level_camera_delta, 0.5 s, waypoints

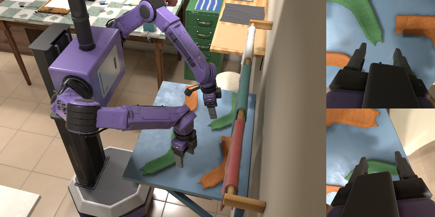R 53 964 726, 5 100 -4, -58 0 -82, 66. L 191 964 978, 23 97 -3, -14 0 -99, 66. Base. Camera 1865, -2 70 72, 100 3 0

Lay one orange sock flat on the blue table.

R564548482498528498489 L538549443499490496489 B500500500
